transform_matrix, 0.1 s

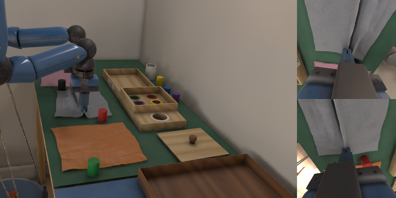R 356 -60 22, 0 0 -100, 100 2 0, 2. L 353 140 22, 0 0 -100, -100 -3 0, 2. Base. Camera 163 -1177 563, 34 85 -39, 94 -33 11
right matrix: -0.021 1.000 -0.002 0.356 1.000 0.021 0.005 -0.060 0.005 -0.002 -1.000 0.022; gripper: 0.002
left matrix: 0.025 -1.000 0.000 0.353 -1.000 -0.025 -0.002 0.140 0.002 0.000 -1.000 0.022; gripper: 0.002
base: 0.000 0.000 0.000

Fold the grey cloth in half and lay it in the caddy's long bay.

right matrix: -0.022 1.000 -0.002 0.356 1.000 0.022 0.004 -0.060 0.004 -0.002 -1.000 0.038
left matrix: 0.025 -1.000 -0.001 0.353 -1.000 -0.025 0.001 0.140 -0.001 0.001 -1.000 0.038; gripper: 0.000
